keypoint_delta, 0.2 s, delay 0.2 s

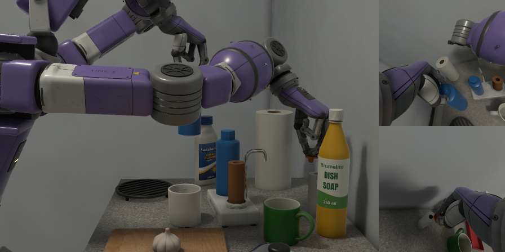R 263 218 975, -1 100 0, 83 1 -56, 1, tips 16 38 124, 24 55 126, 6 52 125, -10 43 56. L 1 59 1098, -1 100 0, -88 0 -48, 24, tips 15 -26 124, 24 -66 126, 6 -65 125, -10 -43 55. Base. Camera 371, 0 17 99, 100 1 0

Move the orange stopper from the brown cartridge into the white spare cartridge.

R517504503508501498499501501t501513496i498489496m500499500r500500500 L500500501512499505486499491t503477493i498516495m500508497r500501501
